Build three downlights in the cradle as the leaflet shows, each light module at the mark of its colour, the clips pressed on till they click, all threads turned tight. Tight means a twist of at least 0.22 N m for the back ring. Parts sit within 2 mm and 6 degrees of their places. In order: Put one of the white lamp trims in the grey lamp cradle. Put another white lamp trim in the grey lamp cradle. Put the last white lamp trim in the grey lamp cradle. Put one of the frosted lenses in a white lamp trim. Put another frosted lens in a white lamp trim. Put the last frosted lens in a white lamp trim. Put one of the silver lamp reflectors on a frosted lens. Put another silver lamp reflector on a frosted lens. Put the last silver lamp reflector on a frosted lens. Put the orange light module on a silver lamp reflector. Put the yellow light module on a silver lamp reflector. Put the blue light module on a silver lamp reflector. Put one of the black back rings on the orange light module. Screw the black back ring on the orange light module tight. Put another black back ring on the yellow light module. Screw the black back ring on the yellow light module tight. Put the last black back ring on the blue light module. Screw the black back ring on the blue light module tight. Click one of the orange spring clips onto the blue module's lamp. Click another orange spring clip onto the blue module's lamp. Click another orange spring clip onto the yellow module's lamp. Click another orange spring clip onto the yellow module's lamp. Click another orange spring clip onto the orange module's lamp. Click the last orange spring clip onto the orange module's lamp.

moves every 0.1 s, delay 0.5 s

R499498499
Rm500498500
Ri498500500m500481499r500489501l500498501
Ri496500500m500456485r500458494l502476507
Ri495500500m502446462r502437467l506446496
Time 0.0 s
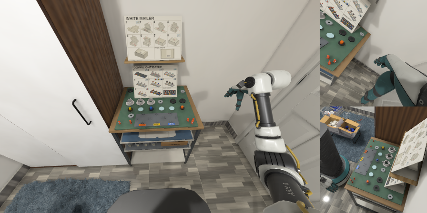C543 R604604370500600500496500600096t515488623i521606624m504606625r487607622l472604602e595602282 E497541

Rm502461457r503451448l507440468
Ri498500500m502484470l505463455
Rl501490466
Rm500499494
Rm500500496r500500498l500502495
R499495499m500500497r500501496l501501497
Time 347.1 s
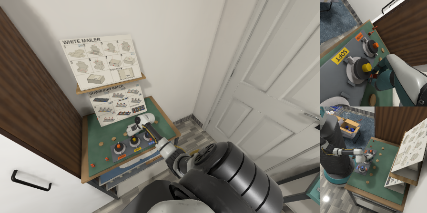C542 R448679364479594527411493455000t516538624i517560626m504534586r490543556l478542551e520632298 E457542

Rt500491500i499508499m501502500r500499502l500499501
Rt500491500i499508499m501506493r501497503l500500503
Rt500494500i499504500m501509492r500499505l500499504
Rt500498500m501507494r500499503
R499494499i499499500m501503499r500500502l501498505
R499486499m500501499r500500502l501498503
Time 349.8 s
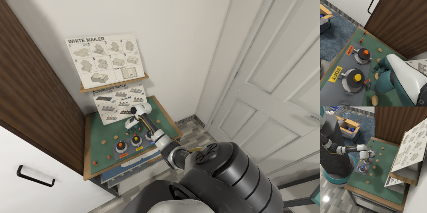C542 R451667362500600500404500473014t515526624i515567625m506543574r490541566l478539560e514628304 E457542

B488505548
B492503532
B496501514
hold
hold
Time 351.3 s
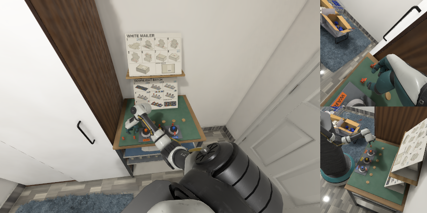C542 R451667363500600500404500473014t515526624i515567625m506543574r490541566l478539560e515627305 E457542

R500508496517511505500
R499507497517511505500
R499506498514509504500
R498504498510506502500
R499502499505503501500
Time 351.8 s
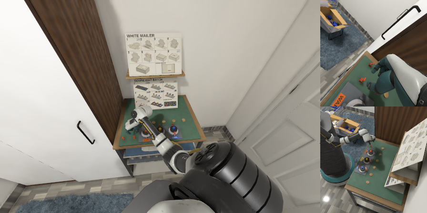C542 R450669363495599516401498483014t515526624i515567625m506543574r490541566l478539560e518632298 E457542

hold
hold
hold
R500505499t500501500i500499500
R501512499500501500500t500508498i501492498m500500499r500500499l501500499
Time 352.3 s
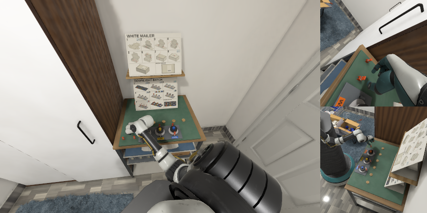C542 R450672363493594533400495494014t515526624i515567625m506543574r490541566l478539560e520637286 E457542

R502519498500502500500t500501500i500499500m500501500r500499500l501500500
R501521498t501510498i501490498m500500499r500500499l500500499
R501519498t500498501i499502501m500500501r500500501l500500501
R500515498
R500509499i499505501
R499504499
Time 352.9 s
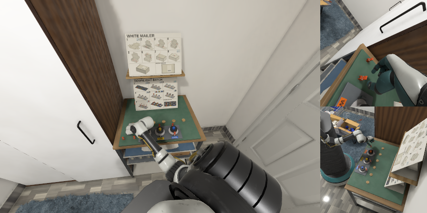C542 R450675363493594534400495495008t515530624i516563625m506543573r490541565l479539559e521637285 E457542

Rl500500499
hold
hold
Rt500506500i501495500
hold
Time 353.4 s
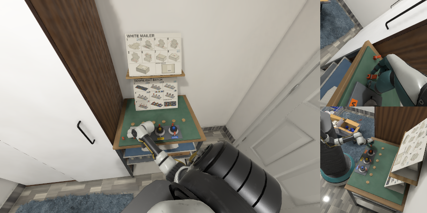C542 R450684363493594534400495496010t515529624i515564625m506543574r490540566l479539560e521637284 E457542

Rt500505500i501495500
Rt500505500i500495500
Rt500505500i500495500
Rt500506498i500494498r500500499
Rt502516494i503484493m500500497r500500497l500501498
Rt503526488i505475487l501500497
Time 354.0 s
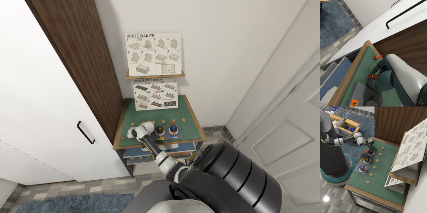C542 R450684363493594534400495496003t515533625i516560626m506543574r490540566l479539559e520637284 E457542

R500494499t503527487i505474487m500500497r500500497l501501497
R501486499t503528488m500500497r500500497l501501498
R507476500t503527488i505474488m500500497r500500497l500500498
R518468501m500500497r500500497l500500498
R533468502m500500497r500500497l500500498
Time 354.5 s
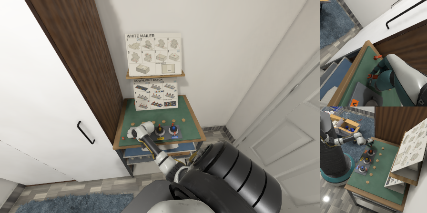C542 R450684363493594534400495496000t515536624i516558625m506544572r490540564l479539557e520637284 E457542

R546474503500499500500
R555485503500498501500m500500497r500501497l500501498
R558491504
R558497503m500500497l500501498
R557500504500499500500r499501499
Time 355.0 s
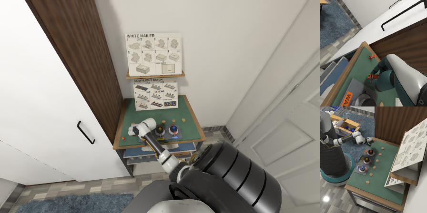C542 R457673363493594534400495496000t515536624i516558625m506544568r490540560l479540554e529637286 E457542

R554505503
R548510503499499500500m500501499r499502499
R534513502499499501500
R519511502
R505507500
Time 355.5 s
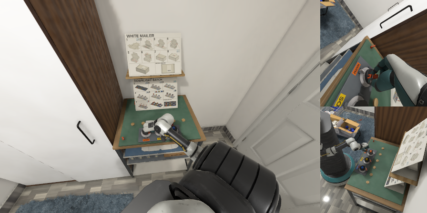C542 R485669365492594534400494493000t515536624i516558625m506544564r490541557l478541551e566625294 E457542

hold
hold
R499499500
hold
Rt504527488m499498502
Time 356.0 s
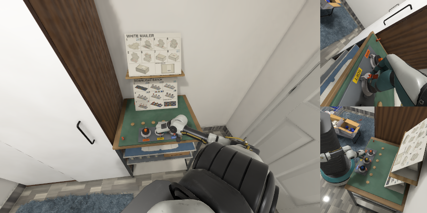C542 R500674366490594533401492492000t515536624i516558625m507545563r490543556l478541551e581611298 E457542

Rm499500505
Rm499500505
Rm500499505
hold
Rm500498503
Rm500498503
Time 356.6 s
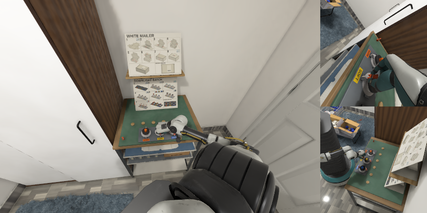C542 R500675366490594533401493492000t515536624i516558625m506544565r490543556l478541551e581612298 E457542

hold
hold
hold
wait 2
R499499500
hold
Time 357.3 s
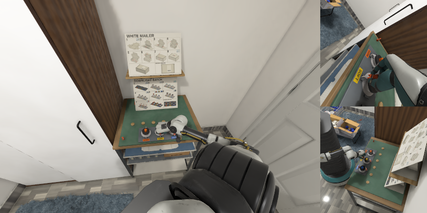C542 R500675366490594533401493492000t515536624i516558625m506541573r490543556l478541551e581612298 E457542

R498499500
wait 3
R499499500500502498500
R499500499500505496500
R499501498500505495500
R499503498
R499504499
R499504500
R499504500
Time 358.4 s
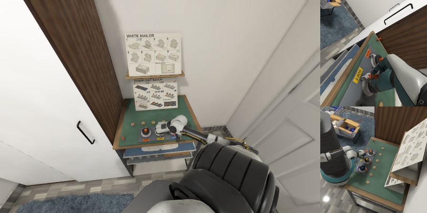C542 R500675367494594533400495495000t515536624i516558625m506541573r490543556l478541551e579614297 E457542

R499503500
R499503499
R499502499
R500502499
hold
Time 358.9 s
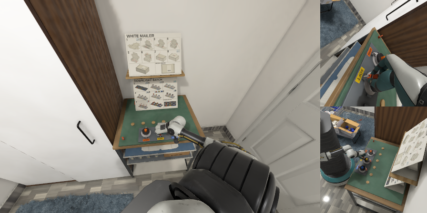C542 R500677366497594533400498497000t515536624i516558625m506541573r490543556l478541551e577617295 E457542

R499500500
hold
hold
hold
Rm500498503
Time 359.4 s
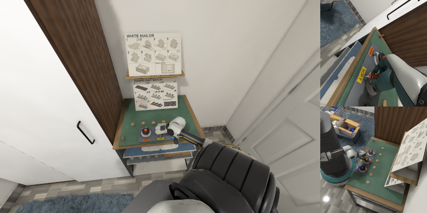C542 R500679366497594533400498497000t515536624i516558625m506541573r490543556l478541551e576618294 E457542

hold
Rm500498503
Rm500498503
Rm500498503
Rm500499503
